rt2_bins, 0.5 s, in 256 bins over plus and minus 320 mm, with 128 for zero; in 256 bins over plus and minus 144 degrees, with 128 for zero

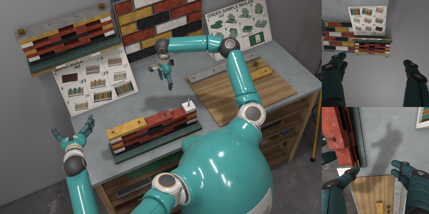R 517 -187 241, 0 0 -100, 94 -34 0, 73, tips 0 -45 146, 12 44 147, -12 44 146. L 434 348 459, 88 -41 -24, 42 91 0, 126, tips 0 75 145, 12 -74 147, -12 -74 147. Base. Camera -426 519 1421, 54 -37 -76, -65 -75 -10

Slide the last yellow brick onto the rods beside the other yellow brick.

0 135 82 128 128 128 127 108 128 128 128 128 128 128 128 128 128 128 128 128 128 128 128 0 128 128 128 128 128 128 128 128 128 128 128 128
